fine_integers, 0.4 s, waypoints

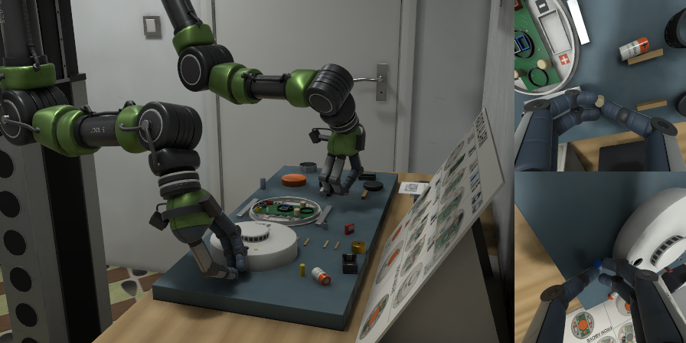R 492 -305 49, 39 33 -86, -1 93 35, 1, tips 0 -10 145, 12 12 147, -12 4 145. L 587 73 52, -5 -5 -100, 38 92 -6, 2, tips 0 10 129, 12 -12 131, -12 -6 129. Base. Camera 798 -1022 431, -33 90 -28, 94 33 -3
49176,-30511,4940,830,26944,4976,68,0,-1001,14466,1151,1163,14729,-1151,390,14485,58711,7341,5220,-6108,-30451,886,169,0,983,12886,1152,-1167,13107,-1151,-625,12898,0,0,0

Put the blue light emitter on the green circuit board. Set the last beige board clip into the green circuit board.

49180,-30438,4793,811,26958,4923,0,0,-519,14270,1151,426,14480,-1152,355,14468,49322,-251,5784,-7554,-29966,1312,21,0,682,12736,1151,-679,12892,-1152,-601,12881,19,-1,1
